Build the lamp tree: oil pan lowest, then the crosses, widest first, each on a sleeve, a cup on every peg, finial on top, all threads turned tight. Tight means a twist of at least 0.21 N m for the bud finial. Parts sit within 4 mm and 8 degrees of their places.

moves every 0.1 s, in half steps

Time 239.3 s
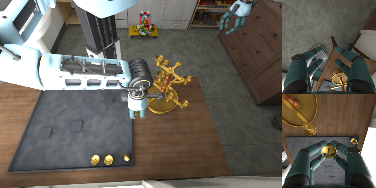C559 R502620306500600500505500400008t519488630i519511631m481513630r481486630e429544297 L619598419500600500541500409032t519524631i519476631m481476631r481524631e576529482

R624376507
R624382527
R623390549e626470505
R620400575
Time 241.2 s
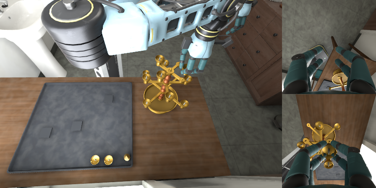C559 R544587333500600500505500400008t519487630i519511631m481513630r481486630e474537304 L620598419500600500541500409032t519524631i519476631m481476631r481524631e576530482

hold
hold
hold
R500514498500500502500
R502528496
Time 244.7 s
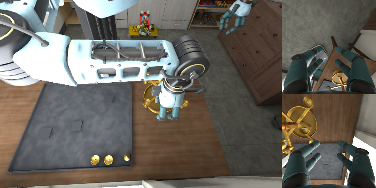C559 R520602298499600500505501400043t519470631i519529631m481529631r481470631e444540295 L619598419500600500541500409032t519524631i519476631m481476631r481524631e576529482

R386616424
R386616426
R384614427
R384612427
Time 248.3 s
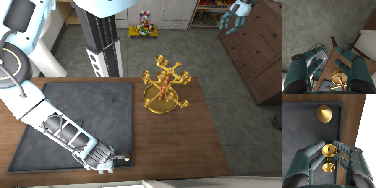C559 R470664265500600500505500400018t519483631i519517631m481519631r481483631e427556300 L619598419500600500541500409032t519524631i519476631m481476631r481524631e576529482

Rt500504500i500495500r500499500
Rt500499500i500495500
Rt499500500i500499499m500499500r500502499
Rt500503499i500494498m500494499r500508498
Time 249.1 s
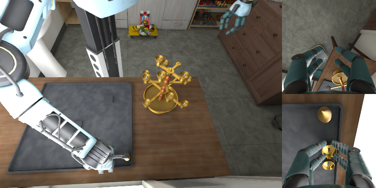C559 R470661265500600500505500400009t519487630i519512631m481517630r481485631e426555300 L619598419500600500541500409032t519524631i519476631m481476631r481524631e576529482

R513450510
R528440518t499504498i500491496m500492497r500509496
R557426531500496500500t499505498i500490496m500491497r500511496
R579412544500490500500t499506497i500489495m500490496r500512495
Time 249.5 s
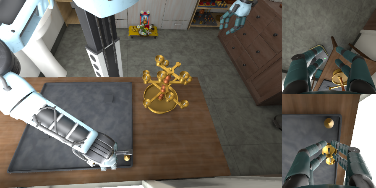C559 R476651268500600500506500400008t519487630i519512631m481516630r481485631e423551299 L619598419500600500541500409032t519524631i519476631m481476631r481524631e576529482

R602400555500482500500i500488495m500489496e520474488
R617394563500472500500t500506498r500512495e536476486
R625392568500466500500e552480484
R630394570500460502500
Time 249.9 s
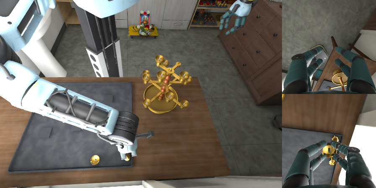C559 R494635277501600500521499402007t519488630i519511630m481516630r481485630e427546298 L619598419500600500541500409032t519524631i519476631m481476631r481524631e576529482

R632394572502458502500
R634396575502458500500
R634398575502458500500
R634402577500458500500
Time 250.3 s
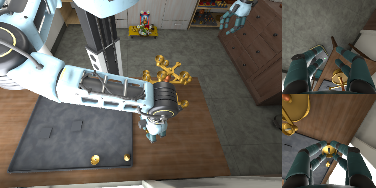C559 R516618289500600500543500410007t519488630i519511630m481516630r481485630e440545296 L619598419500600500541500409032t519524631i519476631m481476631r481524631e576529482

R633404579500456500500e618482510
R635408581500456500500e627476519
R637414585500458500500e633476532
R636420589500458498500e636472543
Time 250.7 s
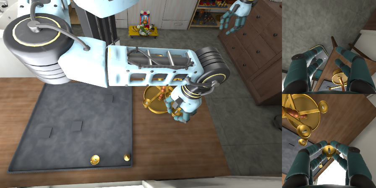C559 R538604302499600500563501422007t519488630i519511630m481516630r481485630e459542298 L620598419500600500541500409032t519524631i519476631m481476631r481524631e576529482

R633428601500458498500
R628440610500458498500
R616458627500458498500
R602478641500458498500
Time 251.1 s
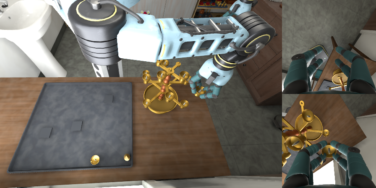C559 R557596317499600501578501437007t519488630i519511630m481516630r481485630e480538308 L620598419500600500541500409032t519524631i519476631m481476631r481524631e576530482

R578504655498456498500e596502588
R555526664498456498500e578508584
R528548667500458498500
R504566664500458498500
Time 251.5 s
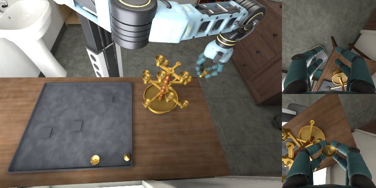C559 R568598342499600500590501457007t519488630i519511630m481516630r481485630e494539321 L620598419500600500541500409032t519524631i519476631m481476631r481524631e576529482

R481582653500462498500
R464592635500468498500
R448594600502476498500
R440590563502484498500
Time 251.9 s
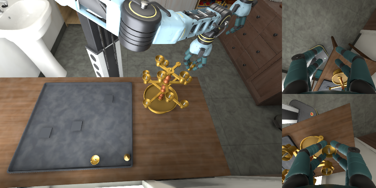C559 R564612364500600499597500475007t519488630i519511630m481516630r481485630e497546328 L620598419500600500541500409032t519524631i519476631m481476631r481524631e576529482

R441574525
R448556500e479522477
R463536491502498500500
hold
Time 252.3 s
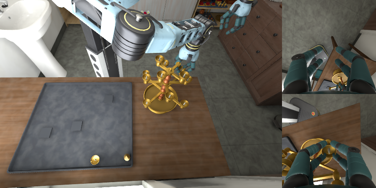C559 R556623367500600500598500479007t519488630i519511630m481516630r481485630e494551325 L619598419500600500541500409032t519524631i519476631m481476631r481524631e576529482

R490506497
hold
hold
hold
hold
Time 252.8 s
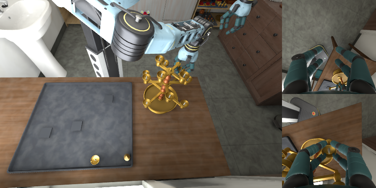C559 R556624366500600500598500479007t519488630i519511630m481516630r481485630e493551324 L620598419500600500541500409032t519524631i519476631m481476631r481524631e576529482

hold
R496498498
R494498497
hold
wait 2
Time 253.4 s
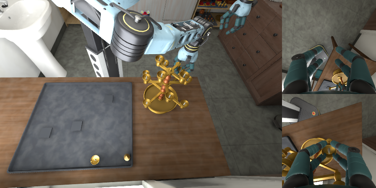C559 R555624366500600500598500479007t519488630i519511630m481516630r481485630e493551324 L620598419500600500541500409032t519524631i519476631m481476631r481524631e576529482

hold
R498514502498500498500
R498528502494500497500
R496534502
R496532502
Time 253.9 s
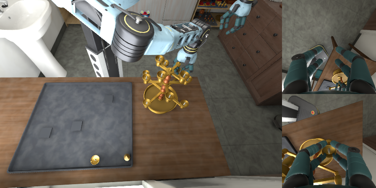C559 R555627366501600498598499479007t519488630i519511630m481516630r481485630e493553325 L620598419500600500541500409032t519524631i519476631m481476631r481524631e576529482

R496526502
R496522502
R496516502
R496512502
